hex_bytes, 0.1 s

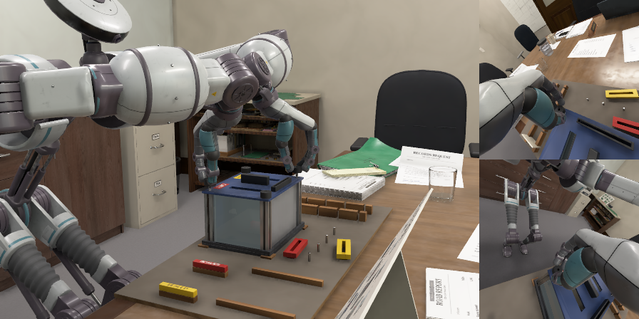R -72 296 1195, 0 100 0, -31 0 95, 17, tips 22 38 154, 34 76 154, 9 75 155. L 135 296 1301, 0 100 0, -93 0 -37, 17, tips 21 -40 153, 34 -78 155, 8 -77 154. Base. Camera 1223, 0 21 98, 100 1 0

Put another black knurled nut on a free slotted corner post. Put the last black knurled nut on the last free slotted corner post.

7FE801813800800800FB8800800800800800800800800800800800800800800800FBF800800800800800800800800800800800800
